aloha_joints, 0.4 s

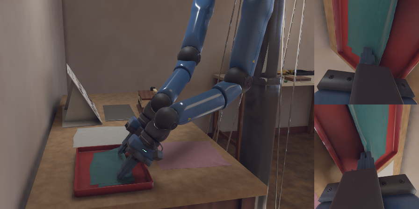R joints -47 29 40 -41 -50 -17, 559 135 29, 64 -4 -76, 76 -5 64, 2. L joints 16 7 72 19 -42 -120, 596 310 23, 64 -4 -76, -76 6 -64, 0. Torso joints 801. Base. Camera 745 1163 460, -29 -93 -24, -96 29 1
[0.273, 0.128, 1.251, 0.328, -0.734, -2.086, 0.00, -0.821, 0.509, 0.702, -0.718, -0.865, -0.305, 0.02, 0.801, 0.000, 0.000, 0.000]

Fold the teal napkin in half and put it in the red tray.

[0.287, 0.109, 1.266, 0.338, -0.741, -2.104, 0.00, -0.821, 0.512, 0.697, -0.719, -0.863, -0.303, 0.00, 0.801, 0.000, 0.000, 0.000]
